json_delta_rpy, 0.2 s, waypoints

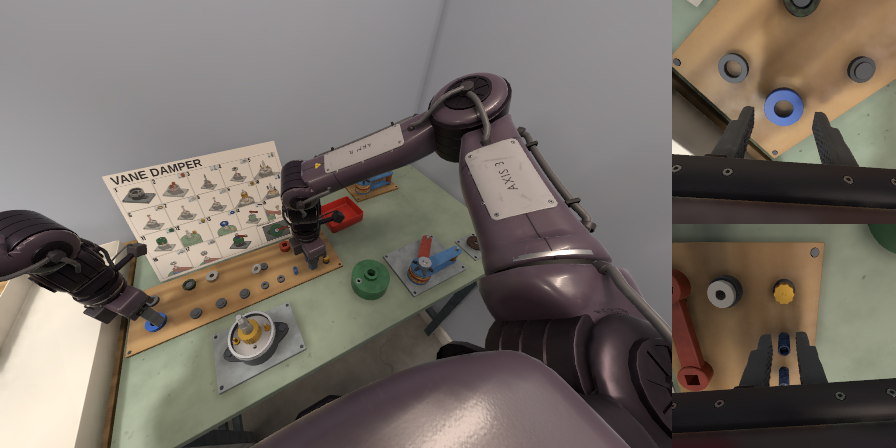R 487 -129 29, 0 0 -100, -100 -9 0, 23. L 503 272 44, 0 -1 -100, -70 -72 0, 57. Base. Camera 129 -34 570, 62 -30 -73, -44 -90 0

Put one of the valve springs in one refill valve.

{"right": {"position": {"x": -0.1, "y": 0.0, "z": 0.1}, "grip": 0.00}, "left": {"position": {"x": -0.1, "y": 0.0, "z": -0.1}}, "base": {"forward": 0.1, "left": -0.1, "turn_left": 0.0}}
